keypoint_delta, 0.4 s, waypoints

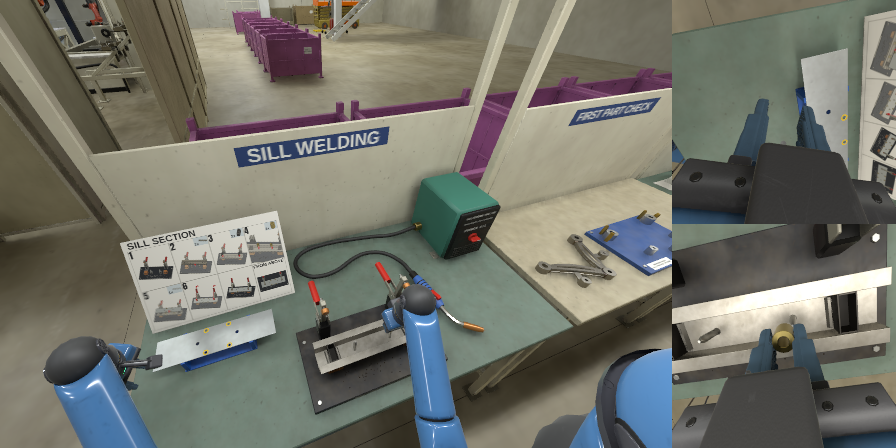R 163 738 386, -9 97 24, 94 1 33, 21. L -484 689 234, -18 96 21, 4 -21 98, 32. Base. Camera 887, 0 66 75, 100 0 0

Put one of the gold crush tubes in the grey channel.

R508501504511500504491500497 L500500500 B500500500
